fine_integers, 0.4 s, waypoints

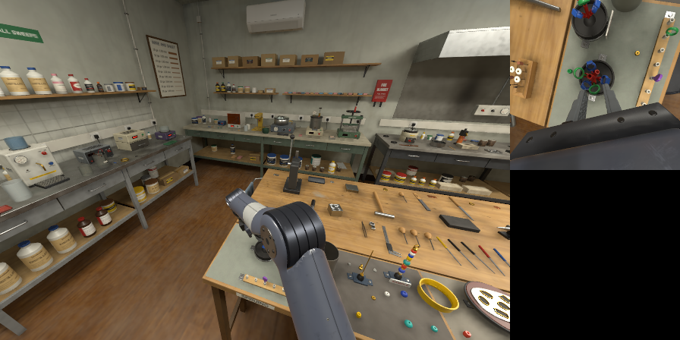R 550 278 120, 19 -34 -92, -91 -42 -3, 31. Base. Camera 31 175 709, 87 20 -46, 23 -97 0
55002,27762,12049,24523,-15695,5128,3104,0,0,0

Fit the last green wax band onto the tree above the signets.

50957,24927,13544,22948,-17616,4747,3104,3,-1,1
